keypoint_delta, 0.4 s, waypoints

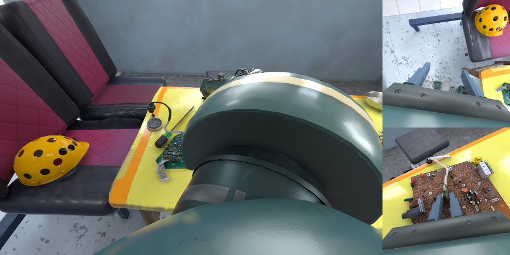R 157 544 787, 40 70 58, 88 -13 -45, 17. L -411 251 -26, -32 93 16, 47 0 88, 76. Base. Head -62 44. Camera 1168, 0 70 72, 100 0 0

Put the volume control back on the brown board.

R490469487496500502504499498 E500500
